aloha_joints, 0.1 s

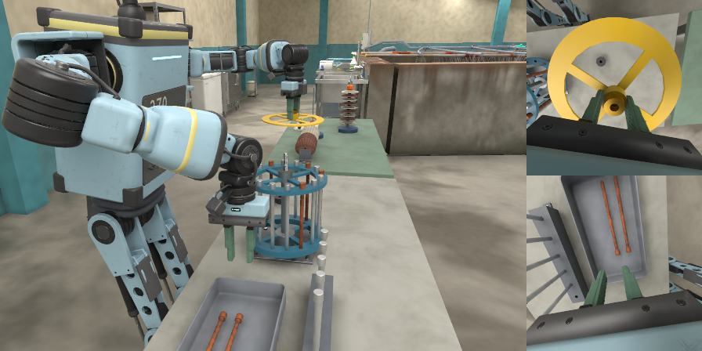R joints 99 62 -115 114 78 -70 -36, 379 -334 170, 1 -6 -100, -100 -1 -1, 28. L joints 94 68 -81 112 91 -96 25, 393 361 325, -1 0 -100, 33 95 0, 37. Torso joints 517. Base. Camera 559 -950 571, -20 92 -34, 98 20 -1
[1.636, 1.193, -1.416, 1.960, 1.592, -1.679, 0.435, 0.33, 1.722, 1.074, -2.010, 1.984, 1.355, -1.227, -0.623, 0.26, 0.517, 0.000, 0.000, 0.000]

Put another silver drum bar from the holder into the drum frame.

[1.645, 1.195, -1.410, 1.965, 1.596, -1.686, 0.438, 0.25, 1.817, 1.070, -1.955, 1.962, 1.493, -1.303, -0.695, 0.28, 0.516, 0.000, 0.000, 0.000]
